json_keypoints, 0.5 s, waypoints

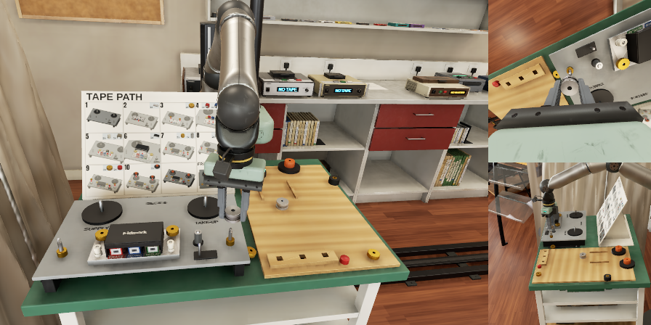R 709 -26 123, 0 0 -100, -31 -95 0, 32. Base. Camera 1234 -108 509, -88 17 -45, 16 99 5
{"arm": {"points": [709.1, -25.9, 243.0, 716.6, -1.2, 123.0, 700.5, -51.0, 123.1]}, "base": [0.0, 0.0, 0.000]}

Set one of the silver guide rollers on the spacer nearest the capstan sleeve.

{"arm": {"points": [715.4, -31.3, 229.1, 721.3, -11.5, 109.1, 708.2, -51.3, 109.2]}, "base": [0.1, -0.1, 0.000]}
